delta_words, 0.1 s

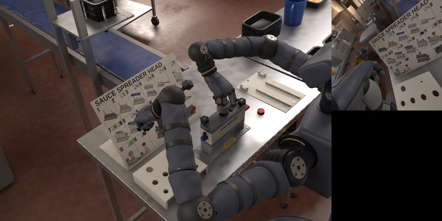R 137 882 1023, 0 100 0, 70 0 -72, 44, tips 14 16 124, 24 75 125, 6 75 125, -10 40 65, -21 39 58. L -113 823 844, 0 100 0, 79 0 -61, 29, tips 16 -16 107, 16 -78 108, 6 -43 74, -10 -40 66, -22 -39 60. Base. Camera 1070, -6 66 75, 100 9 0

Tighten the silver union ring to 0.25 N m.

R up 1 cw 17 close 16t504537489i498483496m500483494r500500497l501501498 L right 1 tipaway 0 open 1t500501500i500500500m499499500r500500500l500500499
